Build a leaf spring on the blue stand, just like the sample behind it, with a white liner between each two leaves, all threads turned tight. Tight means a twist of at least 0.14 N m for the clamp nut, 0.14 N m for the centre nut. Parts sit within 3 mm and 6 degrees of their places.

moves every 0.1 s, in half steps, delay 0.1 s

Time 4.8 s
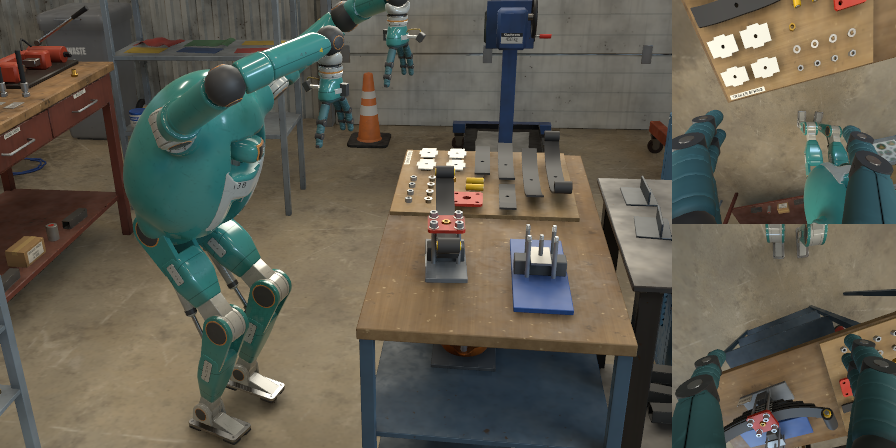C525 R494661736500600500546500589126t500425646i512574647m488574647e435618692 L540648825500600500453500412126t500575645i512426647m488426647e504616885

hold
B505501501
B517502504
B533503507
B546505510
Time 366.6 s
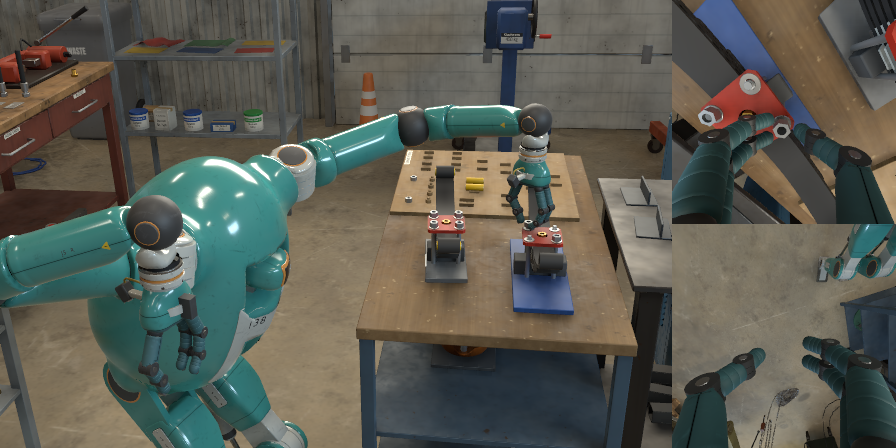C525 R439668485500600500541500591040t500471645i512528646m488528646e370635498 L603693663500600500434500575022t500520645i512481646m488481646e541649702

L500500500
hold
Lt500496500i500504500m500503500
Lt500495500m500504500
L500500500500502500500i500505500m500504500
Lt500495500i500505500m500504500
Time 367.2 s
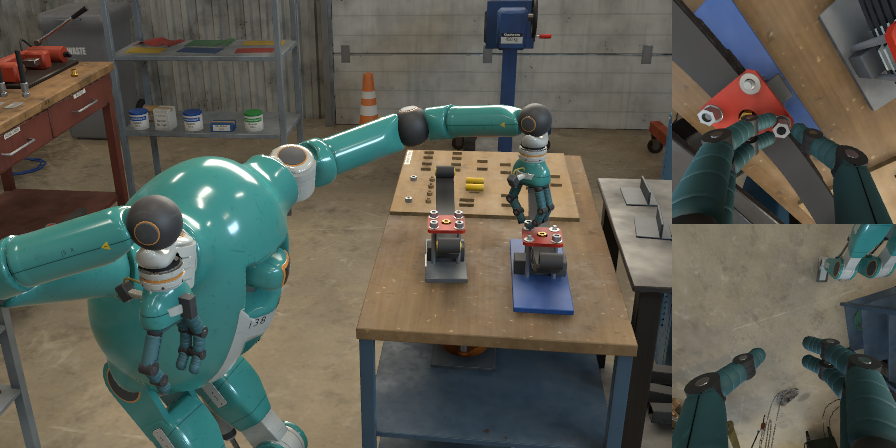C525 R439668485500600500541500591040t500471645i512528646m488528646e370635498 L603693663500600500433500575015t500516645i512484646m488484646e541649702

Lt500495500i500505500m500504500
Lt500501500i500502500m500499500
Lt500495497i500504498m500504498
Lt500489495i500508497m500508497
L500500500500508500500t500485493i500511495m500511496
L500500500500544500500
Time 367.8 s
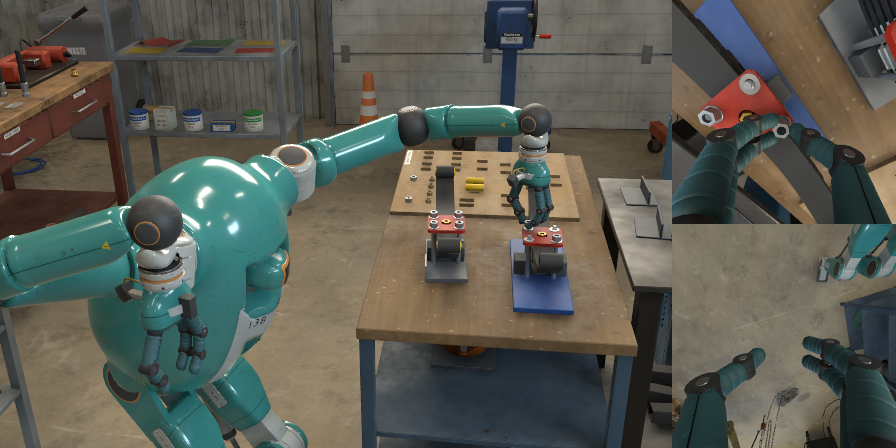C525 R439668485500600500541500591040t500471645i512528646m488528646e370635498 L603693663500600500434500575010t500514645i512487646m488486646e541649702

L502500500500582500500t500486494
L502498500500600500500m500511496
L502498500500604500500e502496500
L502500500500604502500
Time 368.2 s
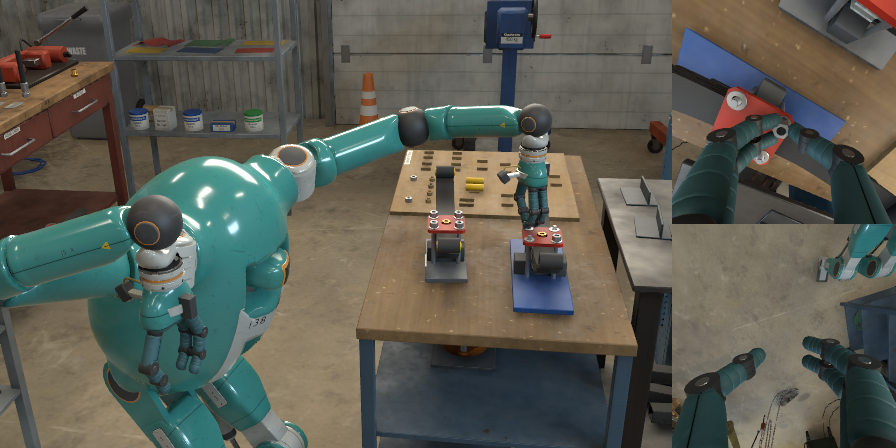C525 R439668485500600500541500591040t500471645i512528646m488528646e370635498 L603693664500600500479500598008t500513645i512488646m488486646e541649702

L502500500500604502500
L502500498500606500500
L500500498500606500500
L500500498500604500500
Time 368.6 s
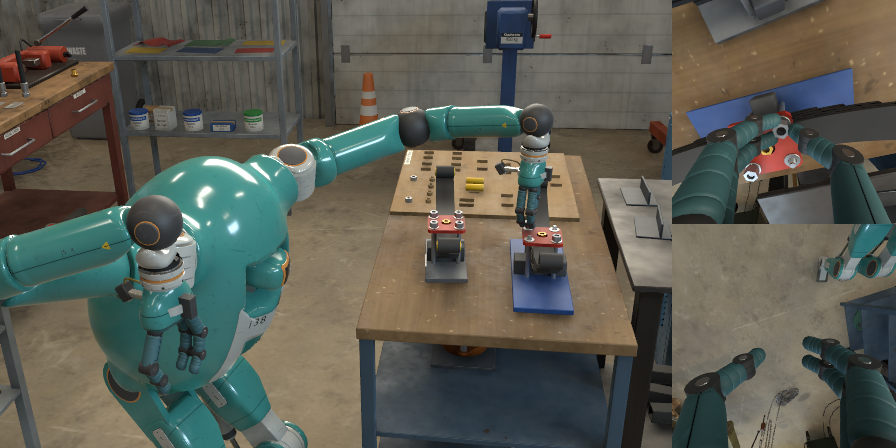C525 R439668485500600500541500591040t500471645i512528646m488528646e370635498 L604693664500600500555500584008t500512645i512488646m488486646e541649701

L500500498500604502500
L500500498500604502500
L498500498500604500500
L498500498500604500500
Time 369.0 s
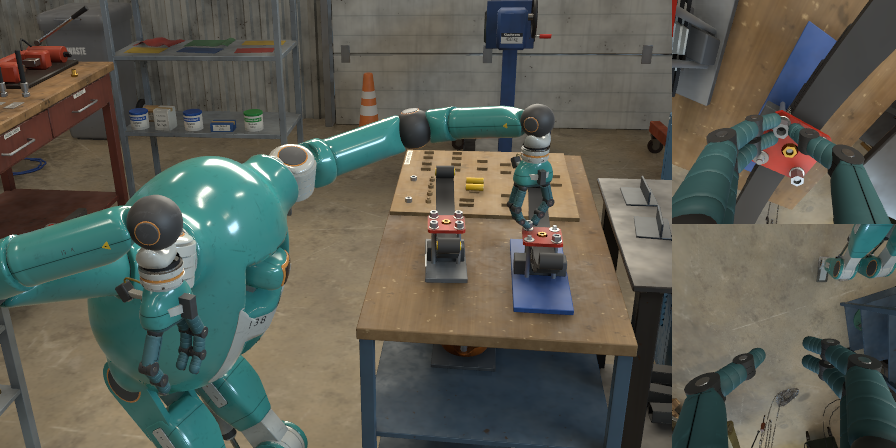C525 R439668485500600500541500591040t500471645i512528646m488528646e370635498 L604693663500600500598500521008t500513645i512489646m488486646e542650700

L498500498500606500500
L498500498500604500500e500496502
L496500498500604500500
L496498500500604502500
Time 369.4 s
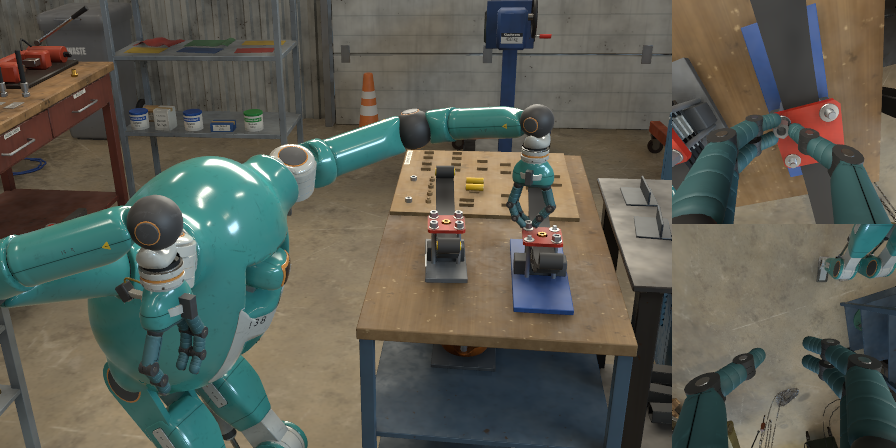C525 R439668485500600500541500591040t500471645i512528646m488528646e370635498 L604693663500600500584500445008t500513645i512489646m488487646e542650700

L496498500500604502500
L496500500500604500500
L496500502500606500500
L496498502500604500500
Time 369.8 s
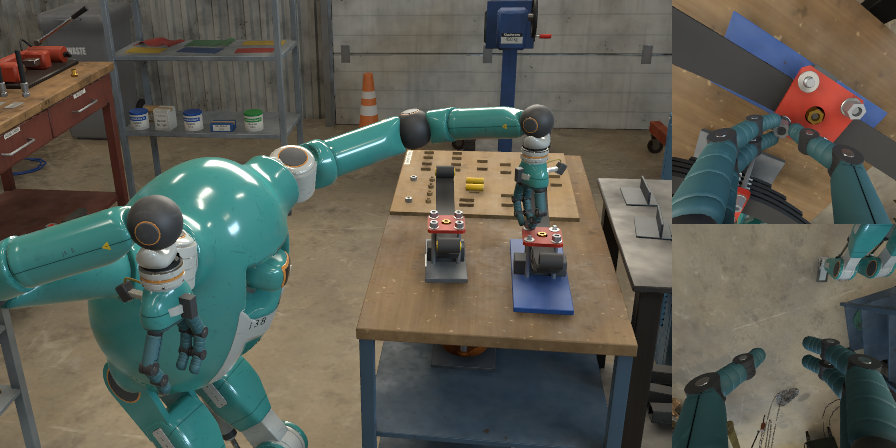C525 R439668485500600500541500591040t500471645i512528646m488528646e370636498 L604693662500600500521500402008t500513645i512489646m488487646e542650701

L498500502500604500500
L498500502500604500500
L498500502500604500500
L498500504500604502500e500492502
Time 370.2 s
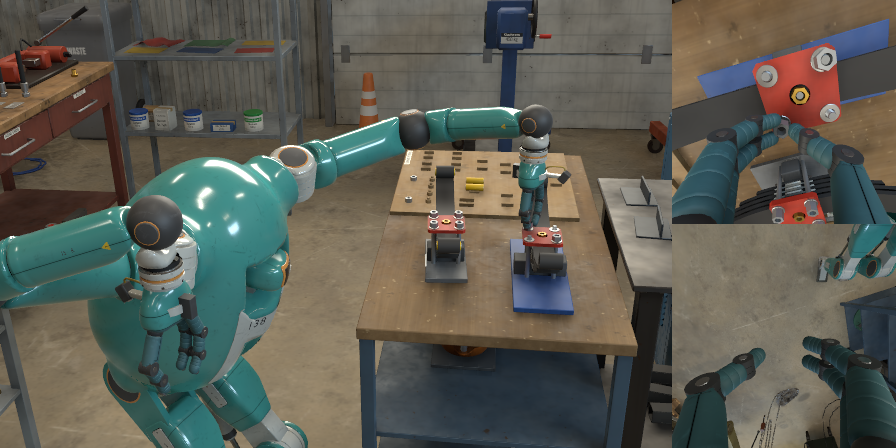C525 R439668485500600500541500591040t500471645i512528646m488528646e370636498 L603693662500600500445500416008t500513645i512489646m488487646e542651701

L498498504500604502500
L498500504500604500500
L500500504500604500500
L500500504500604500500
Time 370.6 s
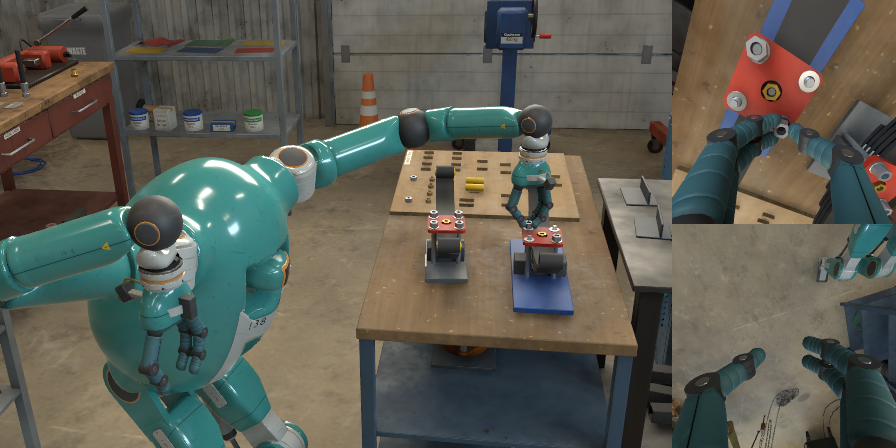C525 R439668485500600500541500591040t500471645i512528646m488528646e370636498 L603693663500600500402500480008t500513645i512489646m488487646e541650701

L500500502498598500500
L500500502498562500500
hold
hold
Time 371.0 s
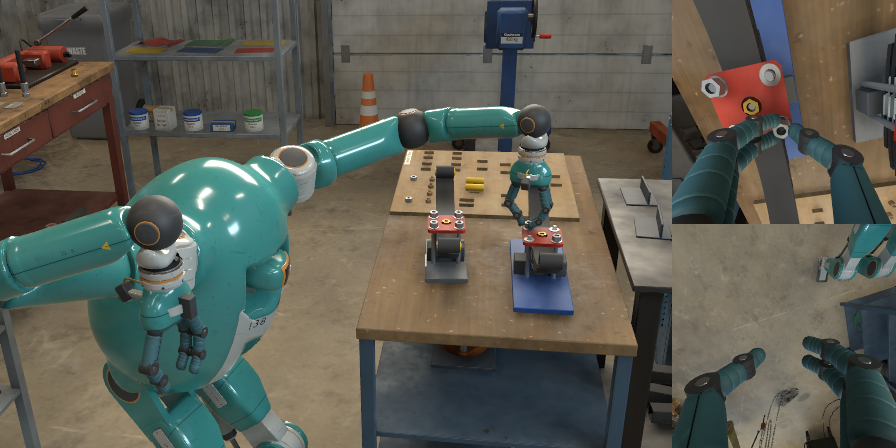C525 R439668485500600500541500591040t500471645i512528646m488528646e370636498 L603693663500600499410500543008t500512645i512489646m488487646e541650702

hold
L500498500502498500500t500493497i500504498m500505498
L500498500502496500500t500501500i500501500m500501500
Lt500502500i500499500m500499500
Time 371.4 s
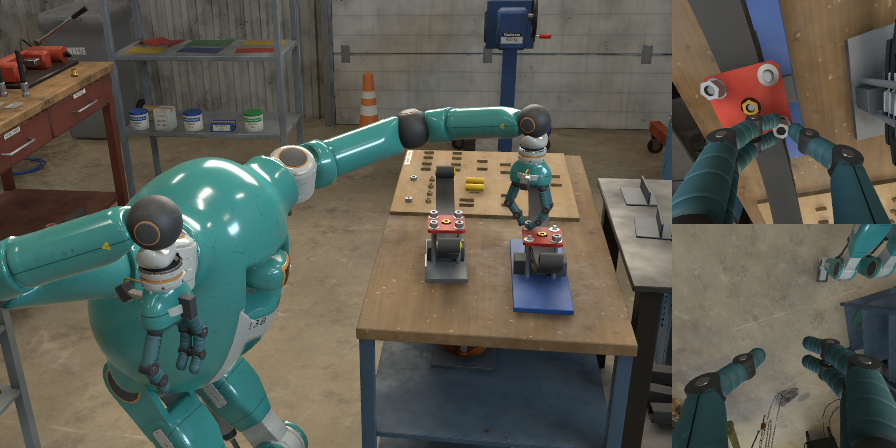C525 R439668485500600500541500591040t500471645i512528646m488528646e370636498 L603693663500600500410500544009t500513645i512488646m488486646e541650702

Lt500503500i500497500m500498500
Lt500503500i500496500m500496500
L500500500498492500500
L500500498500452500500
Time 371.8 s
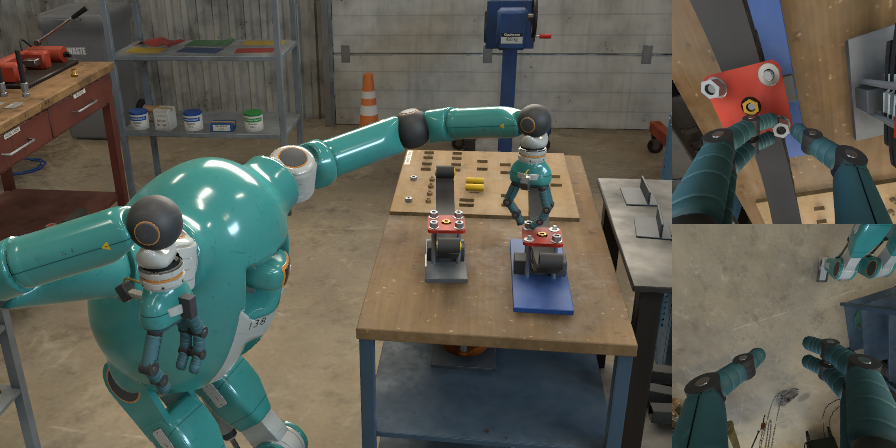C525 R439668485500600500541500591040t500471645i512528646m488528646e370636498 L603693663500600500409500542016t500516645i512485646m488483646e541650702

L500502498500410500500t500502500i500498500m500499500
L500500498500388500500t500502500i500498500
L500500498500384500500t500502500
L500500498500384500500
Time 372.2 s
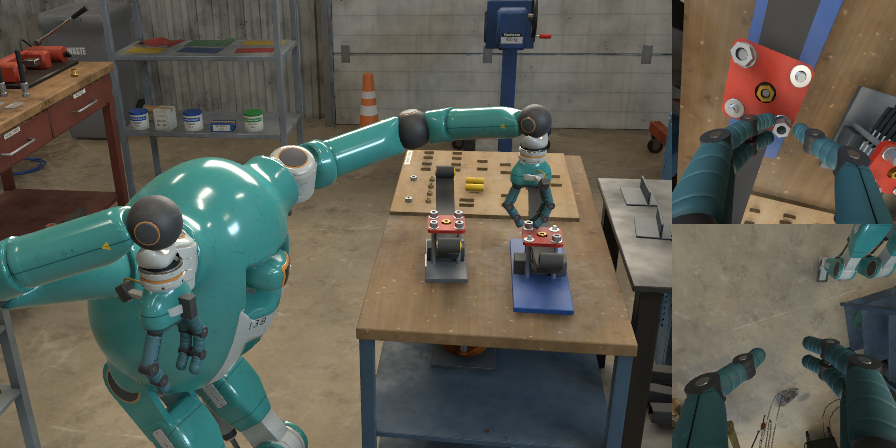C525 R439668485500600500541500591040t500471645i512528646m488528646e370636498 L603693663500600500403500477020t500519645i512483646m488482646e541651701

L502500498500384500500i500499500
L502500498500386500500e500492500
L502500498500386498500
L502500498502384500500
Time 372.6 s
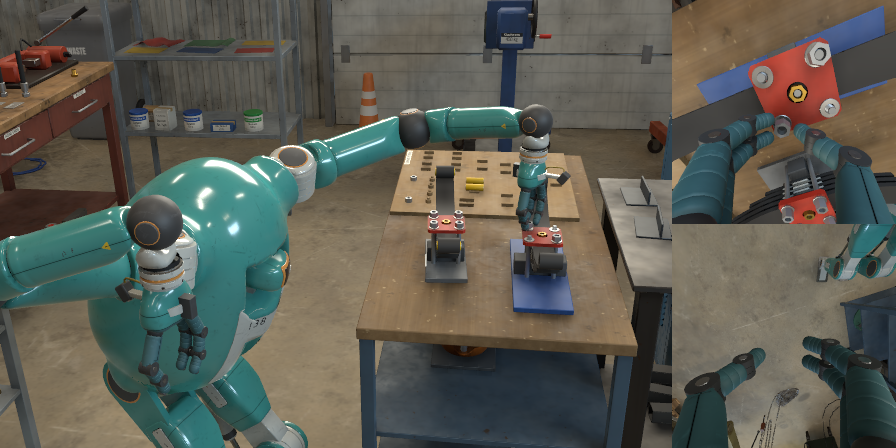C525 R439668485500600500541500591040t500471645i512528646m488528646e370636498 L603693663500600500455499411021t500519645i512482646m488481646e541650701

L502500500502384500500
L502500500500384500500
L502500502500384498500
L502500502500384500500
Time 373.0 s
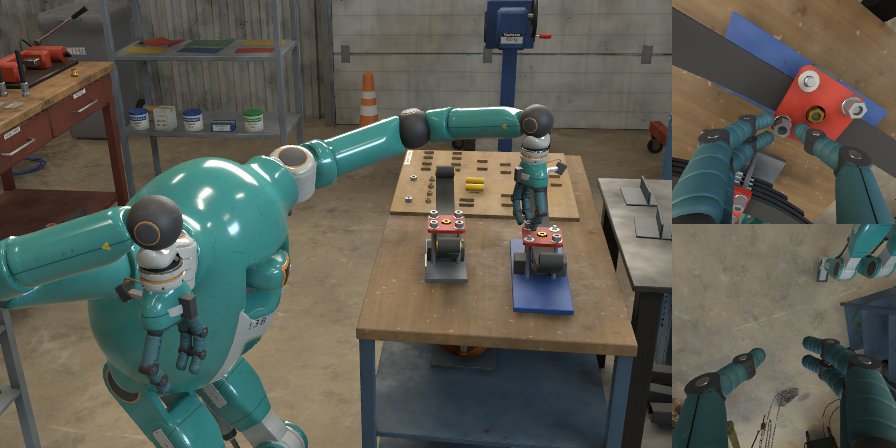C525 R439668485500600500541500591040t500471645i512528646m488528646e370636498 L604693663500600500539500408021t500519645i512481646m488481646e542650701

L502500502500384500500
L500500500500384500500
L500500502502386500500
L500500502502384500500e500492502
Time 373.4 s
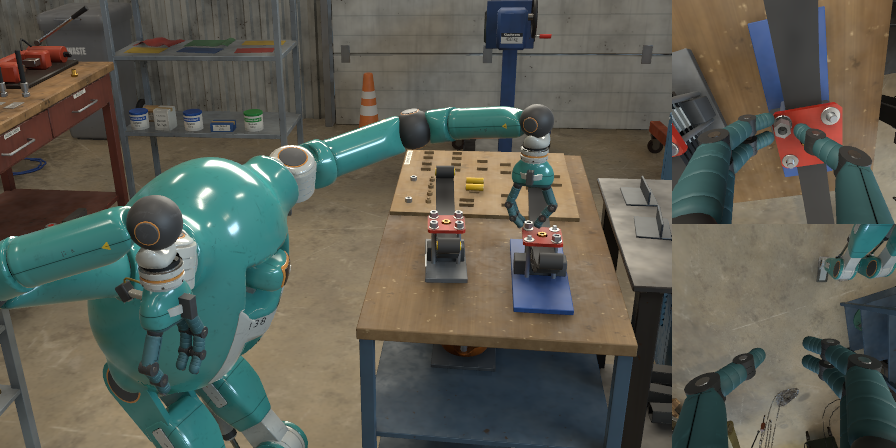C525 R439668485500600500541500591040t500471645i512528646m488528646e370636498 L604693663500600500596500471021t500519645i512481646m488481646e542650701

L500500502500384500500
L500500502500384498500
L500502504500384500500
L500500502500384500500
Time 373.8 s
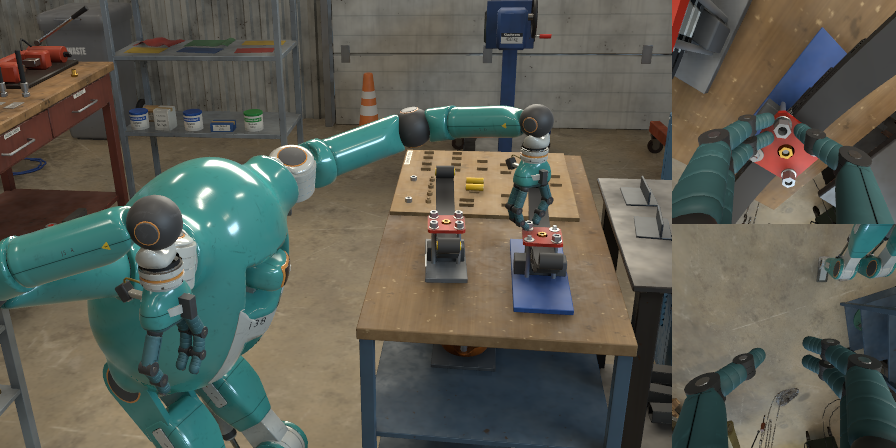C525 R439668485500600500541500591040t500471645i512528646m488528646e370636498 L604693663500600500584500554021t500519645i512481646m488481646e541649701

L498500502500384500500
L498500500500386500500
L498500500500386500500
L498500500502384500500
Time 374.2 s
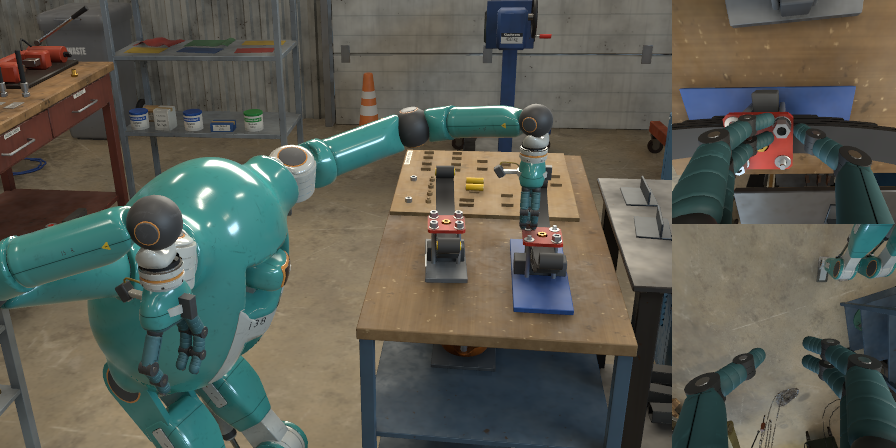C525 R439668485500600500541500591040t500471645i512528646m488528646e370636498 L604693664500600500513500599021t500519645i512481646m488481646e541649701

L498498500502392500500e500494502
L498498500500434500500
L498500500500476500500
L500502500500496500500
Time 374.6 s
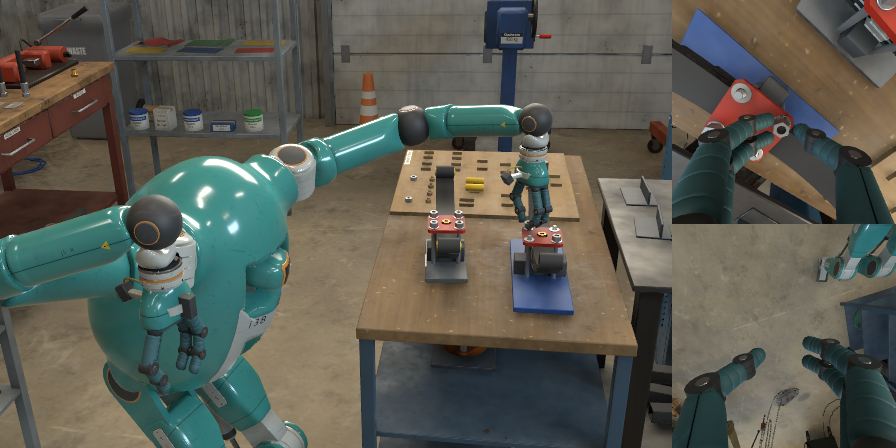C525 R439668485500600500541500591040t500471645i512528646m488528646e370635498 L603693664500600500453500588021t500519645i512481646m488481646e541648701

hold
hold
hold
L500500500500516500500t500496500i500504500m500504500
L502500500500528500500
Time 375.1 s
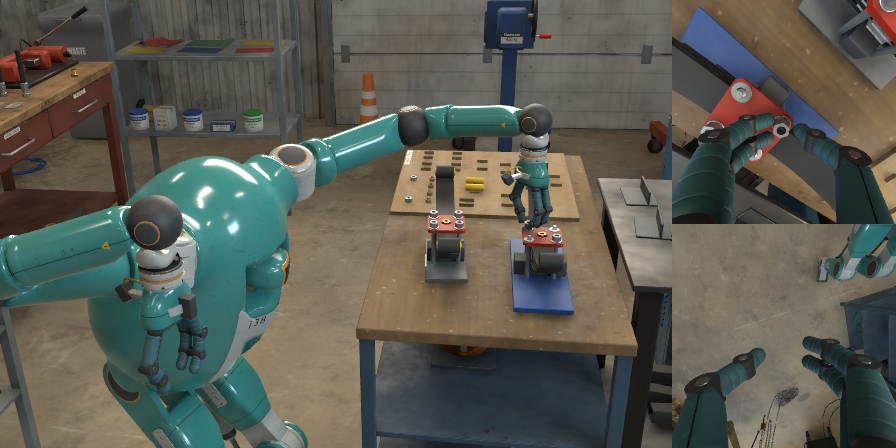C525 R439668485500600500541500591040t500471645i512528646m488528646e370635498 L603693664500600500453500588021t500519645i512481646m488482646e541649701

L502502500500522500500t500496500i500504500m500504500
Lt500496500i500504500m500505500
L500500500t500496500i500504500
Lt500496500i500499500m500505500
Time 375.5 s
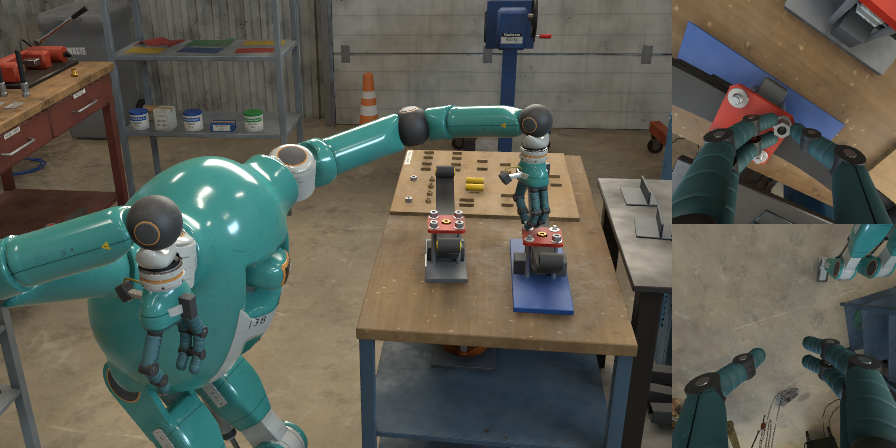C525 R439668485500600500541500591040t500471645i512528646m488528646e370635498 L604693664500600500465500594011t500514645i512486647m488487647e541649701

Lt500498499i500502499m500502499
L500500500500506500500t500493497i500506498m500505498
L500500500500544500500t500490496i500509497m500507497
L502500500500584500500t500490496
L502500500500600500500t500490496m500508497
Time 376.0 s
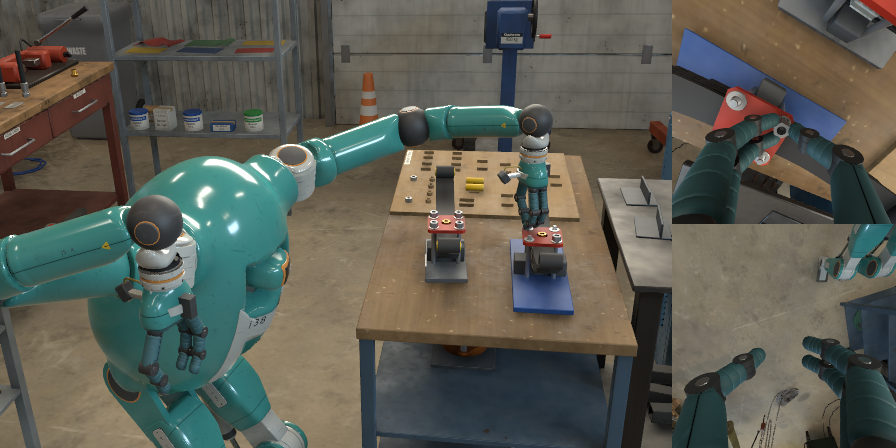C525 R439668485500600500541500591040t500471645i512528646m488528646e370635498 L604693664500600500478500598008t500513645i512488646m488488646e541649701

L502500500500604500500t500490496i500508498
L502500498500604502500t500488495i500509497m500510496
L502500498500606502500t500487494i500510496m500511496
L500500498500606500500t500486494i500510496
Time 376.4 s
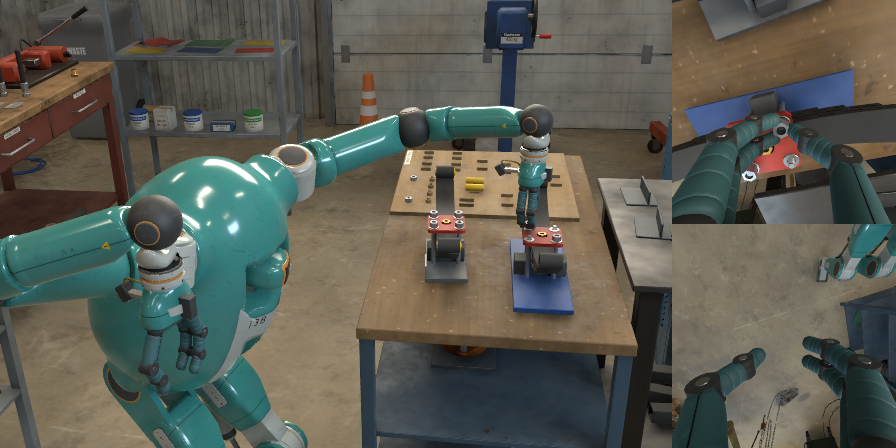C525 R439668485500600500541500591040t500471645i512528646m488528646e370635498 L604693664500600500552500585007t500512645i512488646m488489646e542650701

L500500498500604500500
L500500498500604500500e500496500
L500500498500606500500
L500500498500606502500
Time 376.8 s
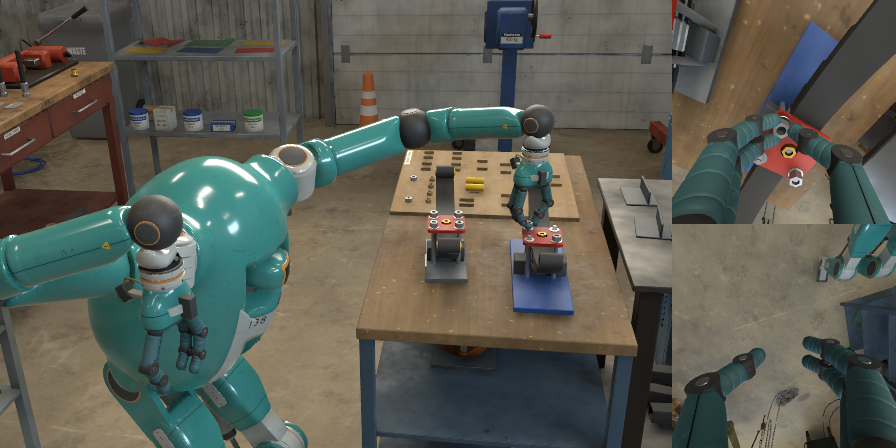C525 R439668485500600500541500591040t500471645i512528646m488528646e370635498 L604693663500600500597500523006t500512645i512488646m488489646e542650700

L498500498500604502500
L498500500500604500500
L498500500498606500500
L498500500500604500500
